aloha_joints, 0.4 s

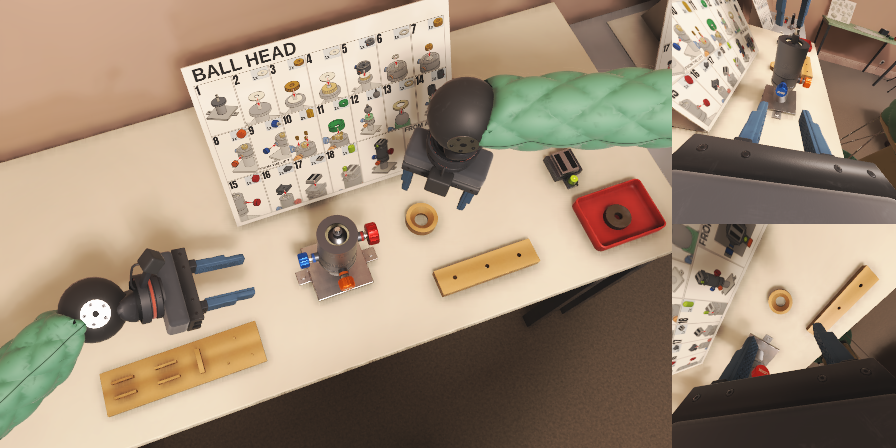R joints 131 43 -120 122 115 -75 105, 617 -144 158, -1 1 -100, -60 -80 0, 78. L joints 90 76 -93 132 144 -33 118, 574 172 117, 9 -94 -34, -100 -9 0, 45. Torso joints 470. Camera 295 99 950, 36 -10 -93, -26 -97 0
[1.570, 1.323, -1.631, 2.299, 2.507, -0.575, 2.057, 0.41, 2.281, 0.751, -2.088, 2.134, 2.009, -1.313, 1.836, 0.71, 0.470]

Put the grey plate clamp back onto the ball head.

[1.569, 1.351, -1.618, 2.291, 2.535, -0.612, 2.033, 0.41, 2.253, 0.956, -2.139, 2.122, 1.902, -1.388, 1.374, 0.71, 0.470]
